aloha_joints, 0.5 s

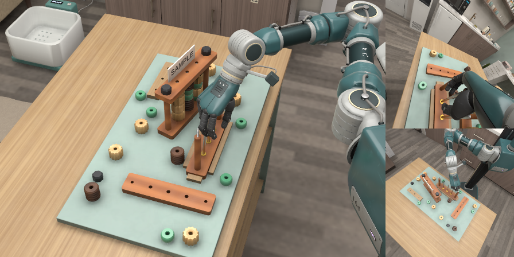R joints 88 118 -85 131 106 -58 -23, 314 -360 144, -1 0 -100, 85 53 0, 30, tips 15 24 125, 24 69 126, 6 70 126, -10 40 66, -22 39 59. Torso joints 620. Base. Camera 553 494 1064, -14 -68 -72, -98 20 0
[1.545, 2.059, -1.481, 2.278, 1.858, -1.014, -0.400, 0.31, 0.015, 0.024, 0.125, 0.024, 0.069, 0.126, 0.006, 0.070, 0.126, -0.010, 0.040, 0.066, -0.022, 0.039, 0.059, 0.620, 0.000, 0.000, 0.000]

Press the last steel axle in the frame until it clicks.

[1.532, 2.060, -1.512, 2.279, 1.842, -0.979, -0.412, 0.31, 0.015, 0.024, 0.125, 0.024, 0.069, 0.126, 0.006, 0.071, 0.125, -0.010, 0.041, 0.067, -0.021, 0.039, 0.059, 0.620, 0.000, 0.000, 0.000]
